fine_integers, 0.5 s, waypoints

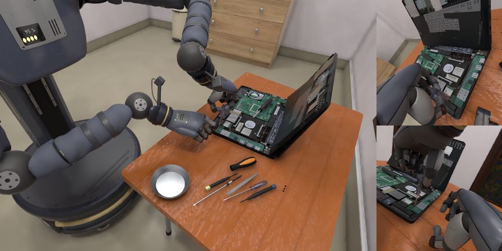R 519 149 544, 29 44 -85, 91 14 38, 17, tips 17 25 106, 17 69 107, 6 44 74, -10 40 66, -21 40 59. L 545 228 588, 4 1 -100, -59 -81 -3, 1, tips 17 -34 107, 19 -55 108, 6 -45 63, -10 -43 56, -22 -42 51. Camera 690 -290 1003, -34 65 -68, 87 49 3
51909,14942,54443,-18438,-23393,-8408,1696,1681,2453,10631,1696,6938,10744,638,4359,7406,-990,4016,6614,-2138,3959,5940,54478,22791,58766,-29638,9689,-608,87,1667,-3443,10657,1862,-5528,10810,648,-4532,6290,-1019,-4314,5570,-2172,-4165,5077

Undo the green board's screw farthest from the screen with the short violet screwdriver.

51927,14932,54415,-18438,-23387,-8395,1738,1688,2406,10714,1672,6938,10736,639,4357,7367,-998,4042,6537,-2113,3970,5945,54197,22795,58545,-30985,-2132,-357,0,1986,-5629,9362,2450,-3350,8979,648,-4543,6296,-1035,-4339,5547,-2127,-4165,5072
